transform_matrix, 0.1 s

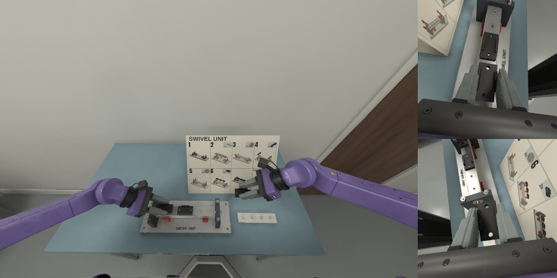R 360 -126 1049, 3 71 -70, 99 -9 -5, 31. L 325 179 976, 0 -73 -68, -100 0 0, 31. Base. Camera 131 1 1554, 71 1 -71, 1 -100 0
right matrix: 0.102 0.994 0.028 0.360 0.699 -0.092 0.709 -0.126 0.708 -0.052 -0.705 1.049; gripper: 0.031
left matrix: 0.003 -1.000 0.003 0.325 -0.681 -0.004 -0.732 0.179 0.732 0.000 -0.681 0.976; gripper: 0.031
base: 0.000 0.000 0.000

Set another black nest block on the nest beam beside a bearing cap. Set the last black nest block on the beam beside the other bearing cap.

right matrix: 0.047 0.999 0.008 0.342 0.684 -0.038 0.728 -0.046 0.728 -0.028 -0.685 1.028; gripper: 0.021
left matrix: 0.003 -1.000 0.003 0.326 -0.681 -0.004 -0.733 0.179 0.733 0.000 -0.681 0.976; gripper: 0.000
